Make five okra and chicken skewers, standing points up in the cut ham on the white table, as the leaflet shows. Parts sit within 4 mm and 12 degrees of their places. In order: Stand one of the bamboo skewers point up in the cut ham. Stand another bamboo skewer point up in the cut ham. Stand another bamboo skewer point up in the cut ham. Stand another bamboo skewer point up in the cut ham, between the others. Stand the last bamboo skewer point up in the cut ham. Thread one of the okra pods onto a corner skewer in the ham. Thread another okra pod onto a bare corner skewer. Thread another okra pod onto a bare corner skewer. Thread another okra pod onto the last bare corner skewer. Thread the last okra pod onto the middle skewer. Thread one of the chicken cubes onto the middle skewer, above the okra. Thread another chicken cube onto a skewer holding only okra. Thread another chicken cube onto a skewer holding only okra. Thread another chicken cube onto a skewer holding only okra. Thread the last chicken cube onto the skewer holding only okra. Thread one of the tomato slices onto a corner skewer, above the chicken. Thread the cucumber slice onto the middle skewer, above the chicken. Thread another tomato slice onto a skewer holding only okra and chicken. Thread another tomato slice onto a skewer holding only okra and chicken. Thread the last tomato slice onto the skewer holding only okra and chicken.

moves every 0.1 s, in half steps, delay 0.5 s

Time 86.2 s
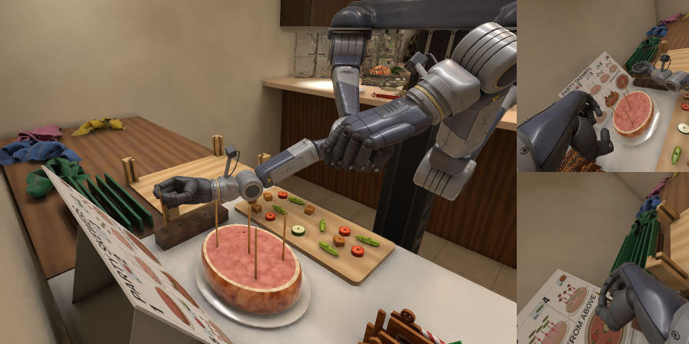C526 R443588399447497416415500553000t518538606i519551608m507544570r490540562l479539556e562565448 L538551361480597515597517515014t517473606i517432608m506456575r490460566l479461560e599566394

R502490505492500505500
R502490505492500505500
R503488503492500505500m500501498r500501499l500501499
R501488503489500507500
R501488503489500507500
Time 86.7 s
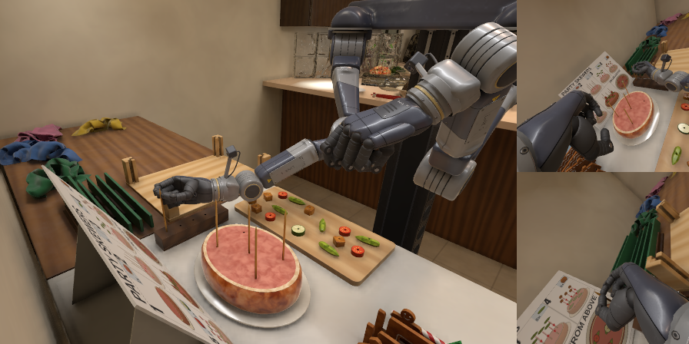C526 R443586400447493416415500553000t518538606i519551608m507544566r490540558l479540553e561565448 L538551361480597515597517515014t517473606i517432608m506456575r490460566l479461560e599566394

R502480501491500507500r500502499
R502470501492500505500
R513460499495492502500e517514513
R536450494499478502500
R560452493502468501500
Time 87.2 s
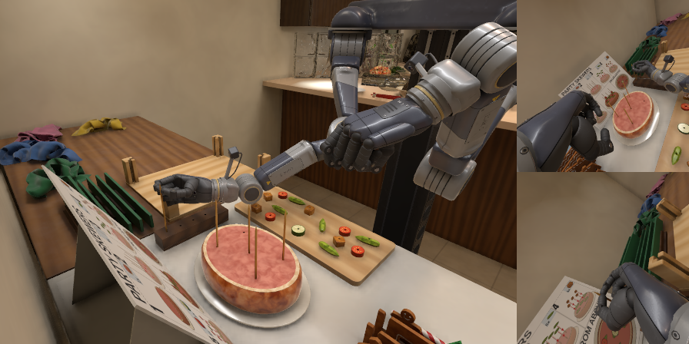C526 R443583400447482417415500553000t517538606i519551608m507545563r490542557l478541551e560565449 L538551361480597515597517515014t517473606i517432608m506456575r490460566l479461560e599566394

R577462488501464498500
R587472486501462498500
R590482483502462501500
R589490480502462501500
R588492482500462500500
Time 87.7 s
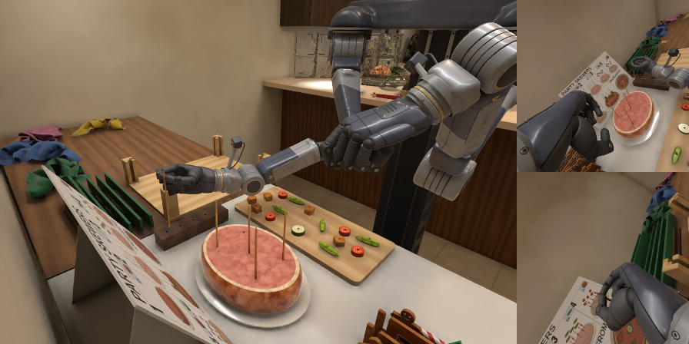C526 R448574399457478412410500544000t517538606i519551608m507545563r490543556l478541551e564569453 L538551361480597515597517515014t517473606i517432608m506456575r490460566l479461560e599566394

R587498484501462498500
R586500481502464501500
R574502485502470501500
R553504490502476501500
R532506495500484500500
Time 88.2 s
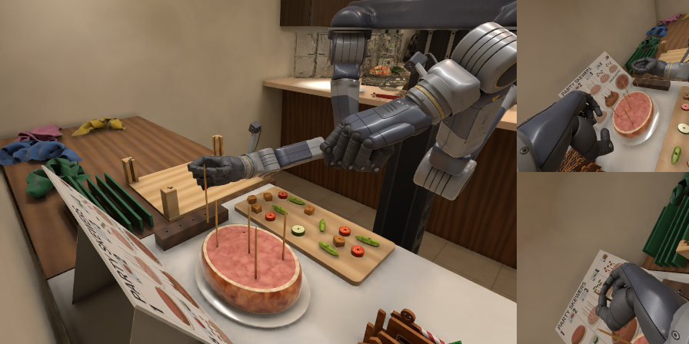C526 R476568393494481402400500506000t517538606i519551608m507545563r490543556l478541551e570585484 L538551361480597515597517515014t517473606i517432608m506456575r490460566l479461560e599566394

hold
hold
hold
hold
R497502503
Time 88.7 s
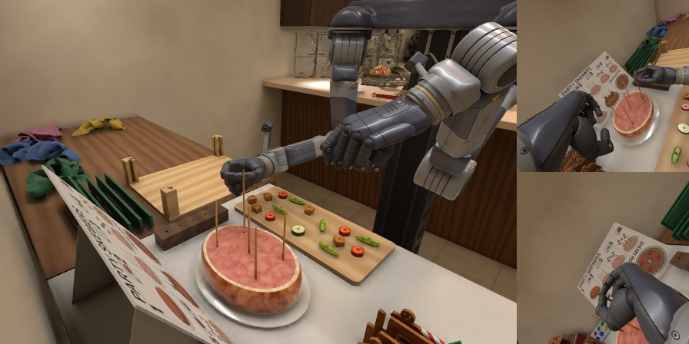C526 R494569389518483403402500481000t517538606i519551608m507545563r490543556l478541551e570587492 L538551361480597515597517515014t517473606i517432608m506456575r490460566l479461560e599566394

R493504506
R493506508
R493506508
R496508505
R501510503
R502510501
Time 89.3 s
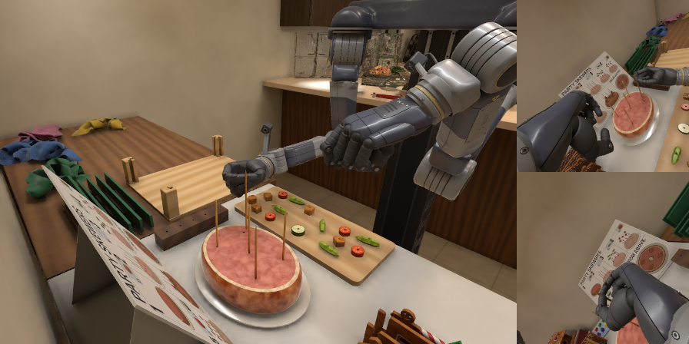C526 R494570389520482404402500480000t517538606i519551608m507545563r490543556l478541551e570587492 L538551361480597515597517515014t517473606i517432608m506456575r490460566l479461560e599566394

R502510501
hold
R501502503
R501500503
hold
